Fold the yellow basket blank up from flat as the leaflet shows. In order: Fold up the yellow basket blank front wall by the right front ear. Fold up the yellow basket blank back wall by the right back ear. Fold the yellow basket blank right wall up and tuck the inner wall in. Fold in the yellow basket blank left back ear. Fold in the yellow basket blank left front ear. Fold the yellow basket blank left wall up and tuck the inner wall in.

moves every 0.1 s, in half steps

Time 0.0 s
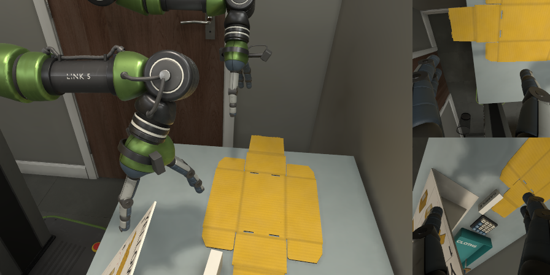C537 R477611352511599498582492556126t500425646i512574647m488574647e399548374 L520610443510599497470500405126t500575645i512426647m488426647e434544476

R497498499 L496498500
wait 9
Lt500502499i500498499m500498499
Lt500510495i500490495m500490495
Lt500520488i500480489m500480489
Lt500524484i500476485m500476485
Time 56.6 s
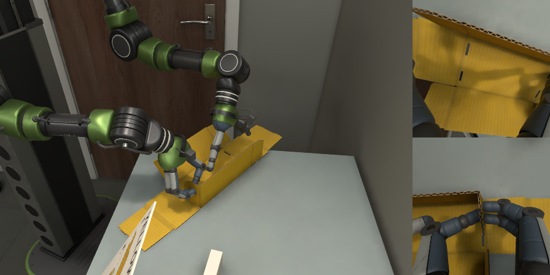C537 R489650394539587471434505425000t500495626i512509630m488509632e371595410 L514647431511598486450494414126t500605625i512400630m488396627e441591497

L504448514491460523500t500498502
L500454514491462523500
L497460514491462523500
L494464513491462523500m500499499
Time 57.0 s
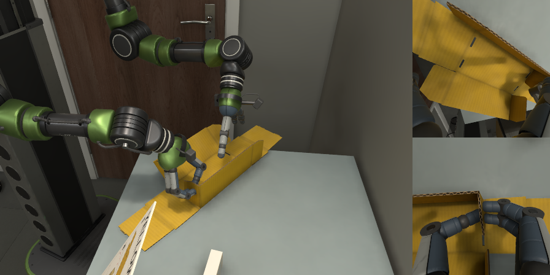C537 R489650395539587471434505425000t500495626i512509630m488509632e371595410 L514638434502598483473484405126t500603627i512397628m488399630e441591499

L491470511489462524500
L487476509489462524500
L483484507489462524500
L479490504491462523500
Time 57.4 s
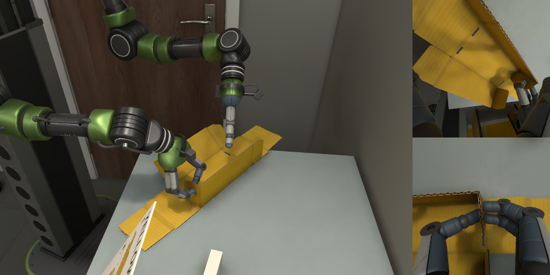C537 R489650395539587471434505425000t500495626i512509630m488509632e371595410 L512634435492597476498476403126t500603627i512397628m488399630e438592501

L477494501491462523500
L473498499491462523500
L470500498491462523500
L469504497489462524500
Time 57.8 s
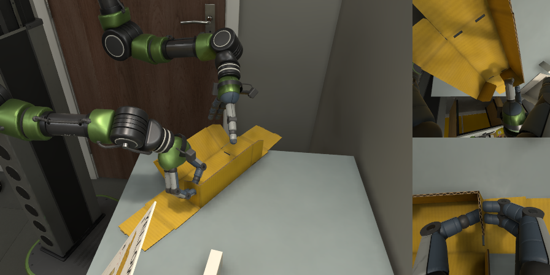C537 R489650395539587471434505425000t500495626i512509630m488509632e371595410 L507633435486594468524472407126t500603627i512397628m488399630e433593503

L469504497489462524500
L467506498489462524500
L467508498491464523500
L468512495491464523500
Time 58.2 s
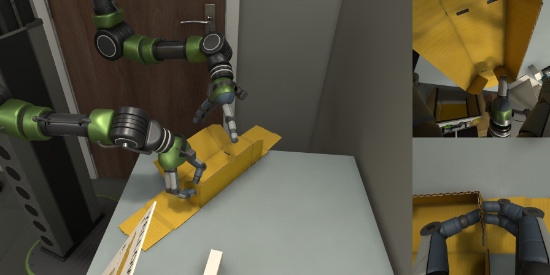C537 R489650395539587471434505425000t500495626i512509630m488509632e371595410 L502634434481589459548472417126t500603627i512397628m488399630e426594507

L472526494492468520500
L480540494494474516500
L491548494497482509500
L504548488
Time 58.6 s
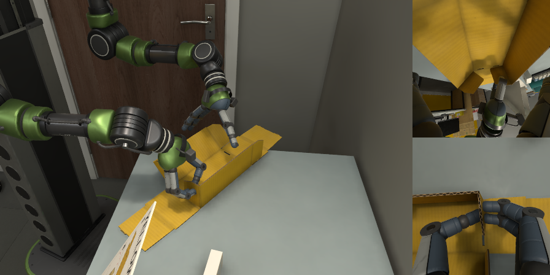C537 R489650395539587471434505425000t500495626i512509630m488509632e371595410 L498638433479585453563474426126t500603627i512397628m488399630e421595509

L518530481
L532504472496500498500
Rm500483487 L538480467494500494500
L539466465492500491500i500501501
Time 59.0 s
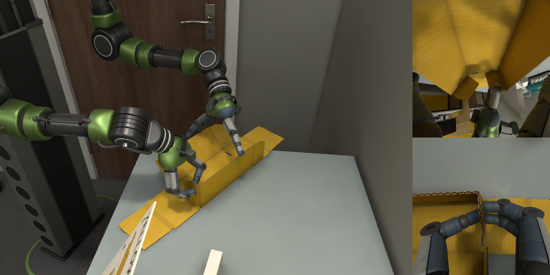C537 R490650395539587471434505425000t500495626i512509630m488509632e371595410 L503642429480585451564473428126t500603627i512396627m488399630e425595507

L540464462490500488500i500502502
R496514501 L540468459490500488500i500503503
L532484465491500489500i500504503
L520504472i500506504
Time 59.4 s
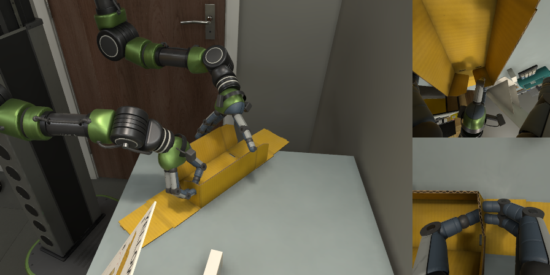C537 R490650395539587471434505425000t500495626i512509630m488509632e371595410 L509636423485583447562466430126t500603627i512395626m488399630e430594504

L502524484500500500500i500506504
L490536492507498507500
L480546499514498517500
L476550504522498526500i500498499
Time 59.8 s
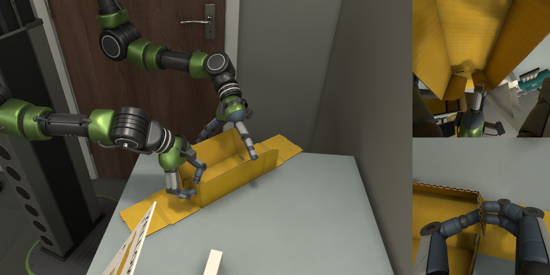C537 R490650394539587471434505425000t500495626i512509629m488510632e371595410 L509641421482584449564471429126t500603627i512402631m488399630e432594502

L477546508527500530500i500497498
L479540509528500532500i500497498
L482536509525500527500
L486530507520500523500
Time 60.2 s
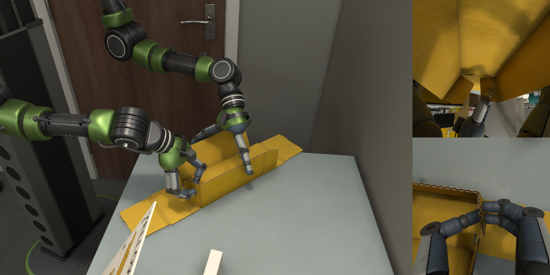C537 R490650395539587471434505425000t500495626i512509629m488510632e371595410 L506648422467587462567493426126t500606624i512398629m488399630e437592499

L485528510515500516500t500497503
Lt500495504
Lt500494505
L487526509t500494505
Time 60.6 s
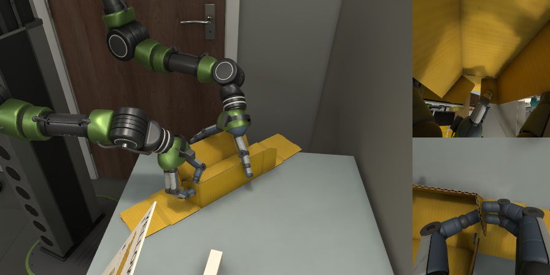C537 R489650395539587470434505425000t500495626i512509629m488510632e371595410 L505648422465587465567497426126t500604625i512398628m488399630e439592498

Lt500496504
Lt500496503
L485520510
L485502510
L484486515503500508500t500496503
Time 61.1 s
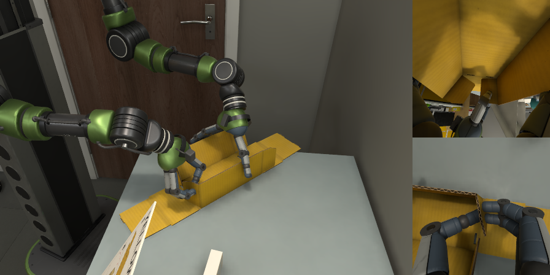C537 R489650395539587471434504425000t500495626i512508629m488510632e371595410 L505648423465587466567498426126t500602628i512398628m488399630e439592498

Rt500515489m500481486 L479476523494500499500
L475470531487500487500
R497512502 L472472540480500480500t500501500
L471478543477500477500t500501499
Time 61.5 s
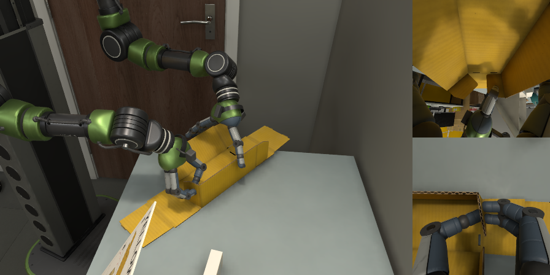C537 R489650395539587471434505425000t500495625i512509629m488510631e371595410 L501644427469587461567490426126t500600629i512398629m488399630e431594503

L475490538478502478500t500501499
L484498527485500484500t500501499
L498508508491500489500t500502498
L514508493
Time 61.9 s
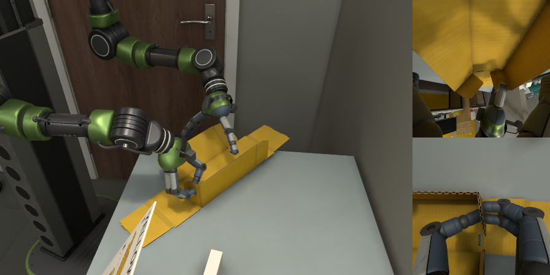C537 R490650395539587471434505425000t500495625i512509629m488510631e371595410 L499643432479585452565476428126t500601628i512398629m488399630e421595508

L526496478498500497500
L535480470497500495500
L537468466493500493500
L537464466491500489500
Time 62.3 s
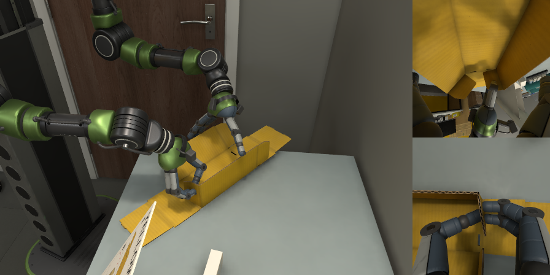C537 R490650395539587471434505425000t500495625i512509629m488510631e371595410 L504641428481585450564472428126t500600629i512397628m488399630e426594506

L541466464490500488500t500503498
L536478464491500489500
L523498470
L506518480497500499500
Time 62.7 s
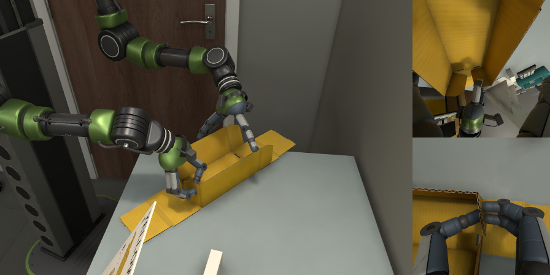C537 R490650395539587471434505425000t500495626i512509629m488510631e371595410 L510636422485583446562465430126t500603627i512397628m488399630e431594504

R494512502 L491534489504498507500
L481544496512498514500
L477550501519498521500
L477548505523500528500i500502501
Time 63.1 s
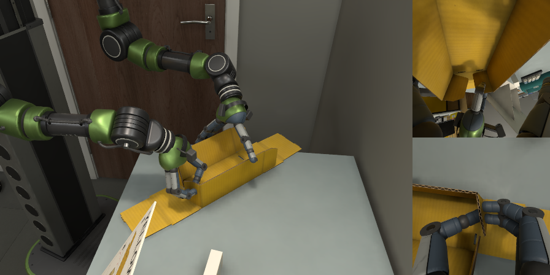C537 R490650395539587471434504425000t500495626i512509629m488510631e371595410 L508643421480585451565474428126t500603627i512397628m488399630e433593502

L478544507527500530500
L479538509526500528500i500501501
Rt500515490 L482532509521500525500
L486528507515500519500i500499499
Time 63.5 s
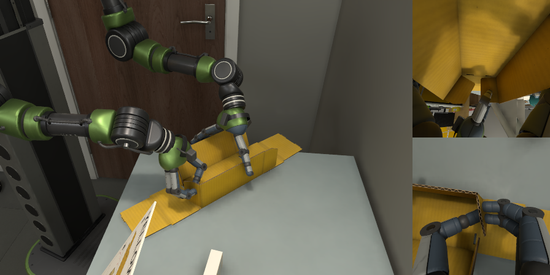C537 R490650395539587471434504425000t500495626i512508629m488510632e371595410 L506648423466587464567495426126t500606624i512398629m488399630e438592498

L486526507t500496503
L486524507508498509500t500495504
Lt500495504i500499499
Li500498499
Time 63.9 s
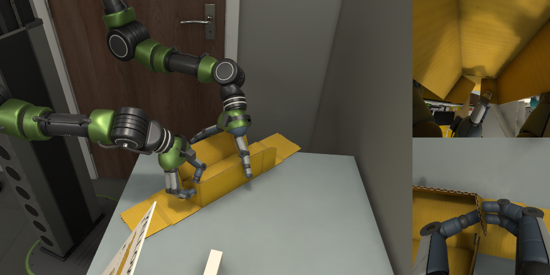C537 R489650395539587471434504425000t500495626i512508629m488510632e371595410 L505648422465587465567498426126t500603627i512399630m488399630e439592498

Lt500498502
Li500499499
hold
Li500502502
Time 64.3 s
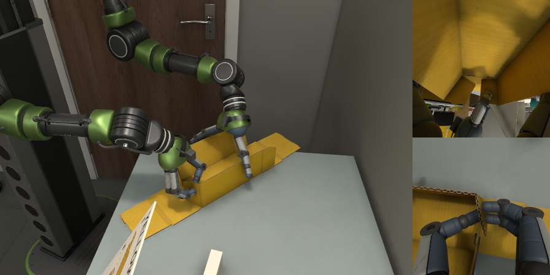C537 R489650395539587470434504425000t500495626i512508629m488510632e371595410 L505648423465587465567498426126t500605625i512397628m488399630e439592498

hold
Lt500495504i500501501
hold
Rt500515490m500480485 Lt500495504i500503503
L487522509i500503503
Li500504503
hold
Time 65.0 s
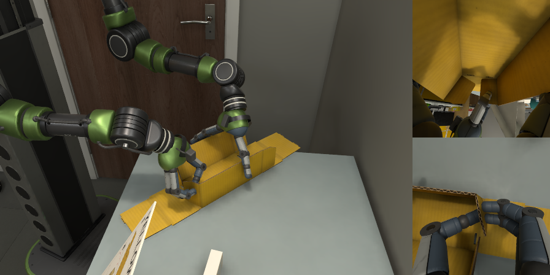C537 R489650395539587471434504425000t500495626i512508629m488510632e371595410 L505648422465587466567498426126t500602627i512396627m488399630e439592498

Li500505504
R500500500500500500500 Lt500498502i500503502
hold
hold
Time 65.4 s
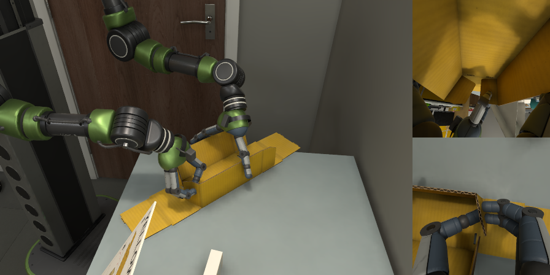C537 R489650395539587470434504425000t500495626i512508629m488510632e371595410 L505648423465587466567498426126t500604626i512400630m488399630e439592498

hold
R500500500500500500500 Li500499500
Li500499499
Lt500495504i500499500
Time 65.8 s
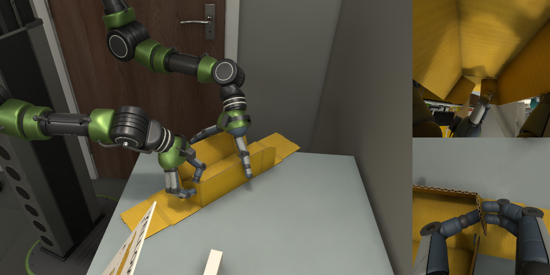C537 R489650395540586469434503425000t500495626i512508630m488510632e371595410 L505648422465587466567498426126t500603627i512396627m488399630e439592498

hold
Rt500514491i500486491m500481487
Rt500507496i500493496m500490494 Li500503502
Rt500499500i500499500m500499500 Li500504503
R500500500t500498500i500501500m500502500 Li500504503
Rt500497500i500503500m500503500
Rt500497500i500504500m500504499 Lt500498502
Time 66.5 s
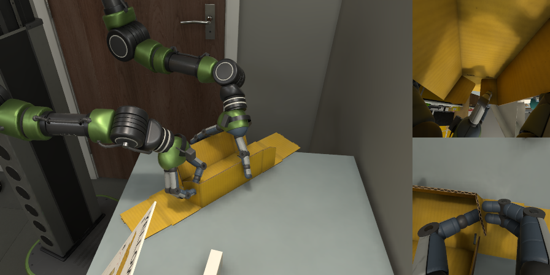C537 R489650395540587469434503425002t500492626i512510630m488513632e371595410 L505648422465587466567498426126t500602627i512399629m488399630e439592498

Rt500490501i500510500m500508499
Rt500481502i500517501m500515499 Lt500498502
Rt500480502i500517501m500515499
hold
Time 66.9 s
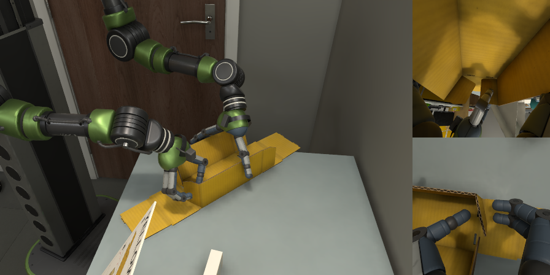C537 R489650395539587470434504425036t500473629i512526631m488527631e371595410 L505648423465587466567498426126t500604626i512399629m488399630e439592498

Li500499500
Rt500498501
Rt500499501 Lt500495504
R495490503507500503500 Li500503503
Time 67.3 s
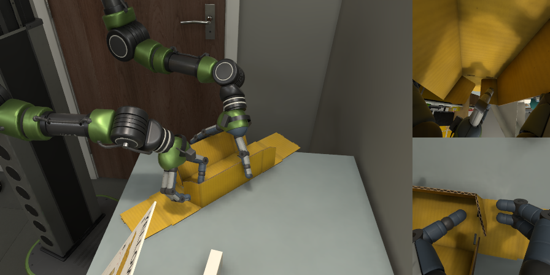C537 R489650395539587470434504425043t500469629i512530631m488530631e371595410 L505648423465587466567498426126t500604626i512394626m488399630e439592498

R492478506512500504500 Li500505504
R487458509517500508500
R485440510517500511500 Li500506504
R478438503517502511500
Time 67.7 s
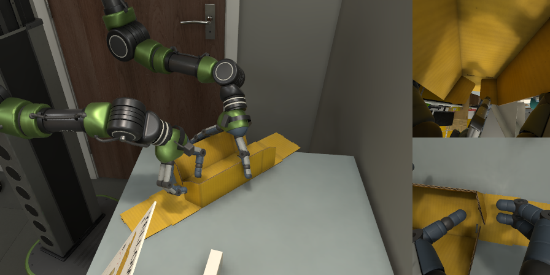C537 R487643396535591478434508425044t500469630i512530631m488530631e371595410 L505648422465587466567498426126t500602627i512399630m488399630e439592498

R469450489517504511500 Li500503502
R452472467519508511500 Lt500498502
R435488445523512513500 Li500499500
R423508426529516515500 Lt500498502i500499499
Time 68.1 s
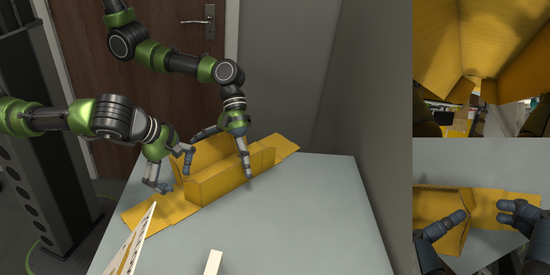C537 R478638390528595488430512430044t500469630i512530631m488530631e369595411 L505648423465587466567498426126t500604626i512399629m488399630e439592498

R419524414530518516500 Li500499499
R423544409530518516500
R431558406527518516500 Li500499499
R441566414523516513500 Lt500495504i500498499
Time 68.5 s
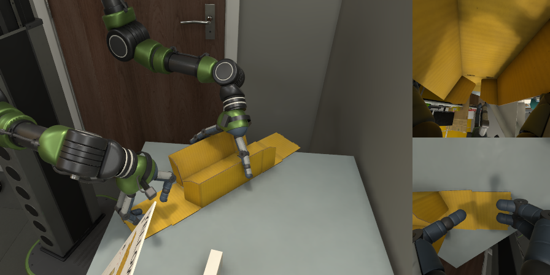C537 R465646375519598503422517440044t500469630i512530631m488530631e369595411 L505648423465587466567498426126t500604626i512399630m488399630e439592498

R452568427518512512500
R466562448513508508500 Li500499499
R480558470
R492542488502502503500
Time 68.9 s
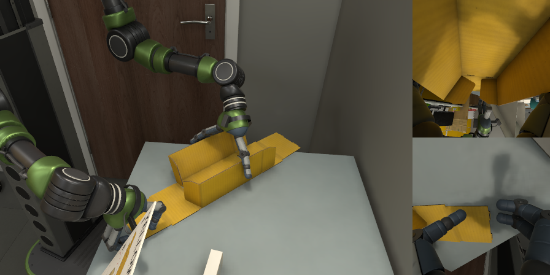C537 R460656366515598510418518445044t500469630i512530631m488530631e372595408 L505648422465587466567498426126t500602627i512398629m488399630e439592498

hold
Lt500498502
hold
Lt500498502
hold
Li500499499
hold
R499498503 Lt500496504
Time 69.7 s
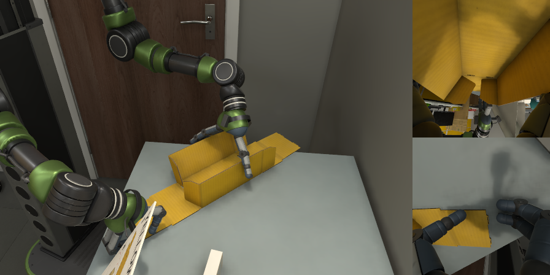C537 R460658366514599510418517446044t500469630i512530631m488530631e373595408 L505648423465587466567498426126t500605625i512398629m488399630e439592498

hold
Lt500495505i500498499
Lt500493506
Lt500491507
Lt500491508i500503502
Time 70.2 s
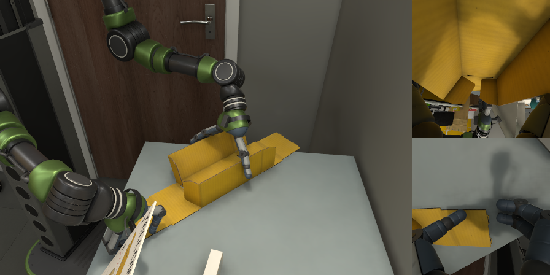C537 R460658366514599510418517446044t500469630i512530631m488530631e373595408 L505648423465587466567498426126t500602627i512393625m488399630e439592498

Lt500493505i500504504
Li500505504
Lt500496504
R496498505500502500500 L490522507t500498502i500505504
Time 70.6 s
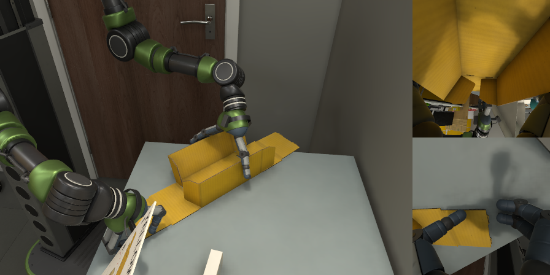C537 R460658366514599510418517446044t500469630i512530631m488530631e373595408 L505648423465587466567499426126t500600629i512397628m488399630e439592498

R495498511500506500500 L491522504t500498502
R489498517500510500500 L494522499t500496503
R487500523500514500500 L496524498
R484500527500518500500 L498524497
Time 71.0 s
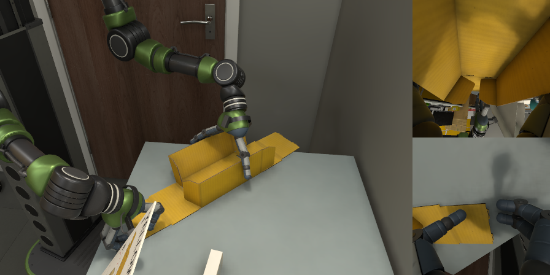C537 R458658369515599509415517450044t500469630i512530631m488530631e370595410 L505649422464587466568499426126t500600629i512398629m488399630e440591497

R482500531500520500500 L498524494t500499501
R484498530500520500500 L500522493t500501500
R484498527500518500500 L502522492
R488500522500514500500 L502522492t500501500
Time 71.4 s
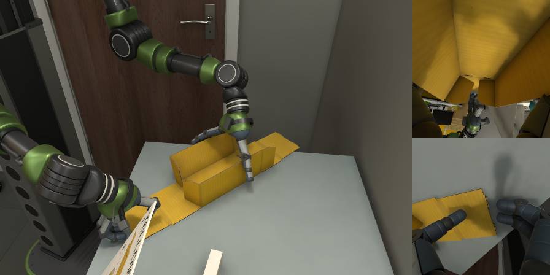C537 R455657374516599507410517461044t500469630i512530631m488530631e364595416 L506649421463587468568502427126t500603627i512397628m488399630e442591496

R491500515500510500500 L501522490
R495500511500506500500
Lt500496503
hold
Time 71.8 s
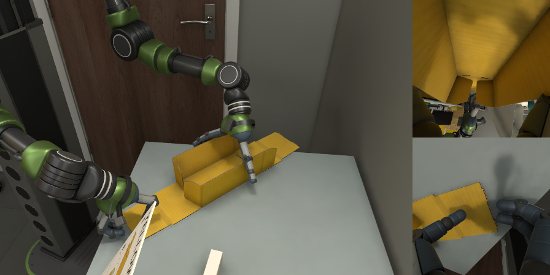C537 R454657376516599506408517464044t500469630i512530631m488530631e361594418 L507649420463587468568501427126t500605626i512398629m488399630e443590495

L492520503t500496503
L494518502498502504500t500497502
hold
hold
